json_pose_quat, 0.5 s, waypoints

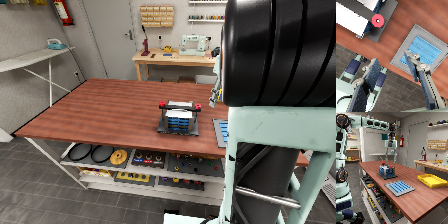R 463 -24 219, 0 1 -100, 70 -71 0, 56. Base. Head 6 40. Camera 4 144 519, 76 8 -64, 11 -99 0
{"arm": {"position": [0.463, -0.024, 0.219], "rotation": [0.002, -0.925, -0.379, -0.003], "gripper": 0.056}, "base": [0.000, 0.000, 0.000], "head": [0.106, 0.699]}

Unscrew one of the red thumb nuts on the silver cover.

{"arm": {"position": [0.515, 0.042, 0.208], "rotation": [0.000, -0.983, -0.184, -0.004], "gripper": 0.045}, "head": [0.104, 0.698]}
